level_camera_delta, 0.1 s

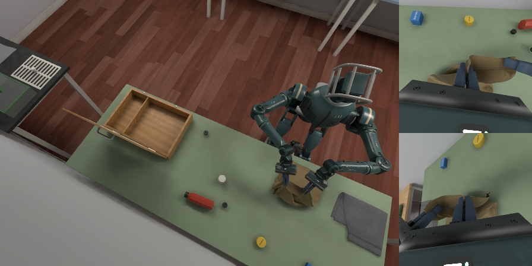R 495 1263 226, 9 62 -78, -85 46 27, 4. L 597 1263 178, -50 67 -55, -71 5 70, 4. Base. Camera 2235, -1 91 40, 100 1 0

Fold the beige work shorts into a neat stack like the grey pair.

R510501521498500501496 L510500522498500501496 B500500500
